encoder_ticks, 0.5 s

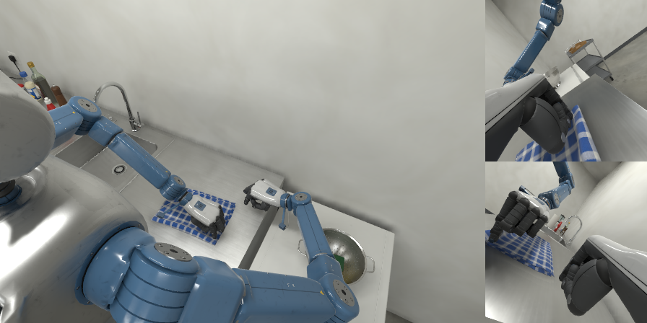R joints 35 44 -57 78 132 -54 -97, 674 -159 114, 6 53 -84, 7 84 54, 0, tips 30 62 114, 25 68 177, 9 62 106, -14 57 94, -31 55 85. L joints 70 29 -122 105 6 0 51, 471 -99 82, -1 -34 -94, 0 94 -34, 0, tips 30 -63 114, 24 -68 177, 9 -62 105, -15 -58 94, -31 -55 85. Torso joints 636. Camera -10 -437 1149, 63 29 -72, 45 -89 3
2447,2548,1397,2931,3552,1437,943,0,30,62,114,25,68,177,9,62,106,-14,57,94,-31,55,85,2842,2381,664,3240,2120,2044,2634,0,30,-63,114,24,-68,177,9,-62,105,-15,-58,94,-31,-55,85,636

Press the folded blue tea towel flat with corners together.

2447,2548,1397,2931,3552,1437,943,0,30,63,114,25,68,177,9,61,106,-14,57,94,-31,55,85,2839,2384,666,3248,2119,2037,2631,0,31,-63,114,24,-68,177,9,-62,105,-15,-58,94,-31,-55,84,636
